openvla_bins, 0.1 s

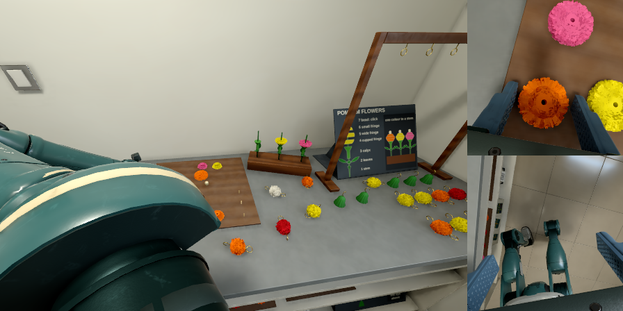R 380 107 61, 0 84 54, 58 44 -69, 110. L -304 130 675, -6 39 92, 99 -9 10, 61. Base. Head 55 32. Camera 497, 0 -84 -54

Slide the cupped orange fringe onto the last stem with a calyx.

128 128 128 128 128 128 255 128 128 128 128 127 129 141 128 128 128 128 128
